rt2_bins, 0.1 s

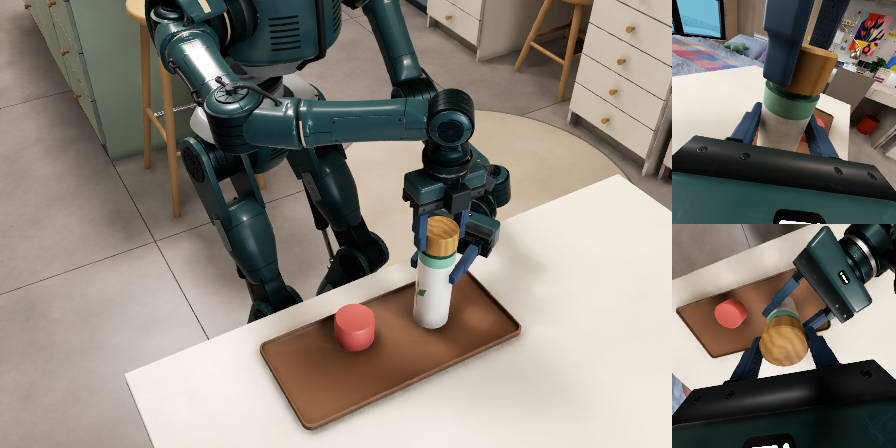R 591 -160 1010, 1 0 -100, 32 95 0, 57. L 591 -161 942, 22 -97 -12, -97 -22 0, 57. Camera 1087 -842 1754, -55 52 -66, 69 72 -1

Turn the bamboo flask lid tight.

0 128 128 128 128 129 83 134 128 128 128 128 128 128 147
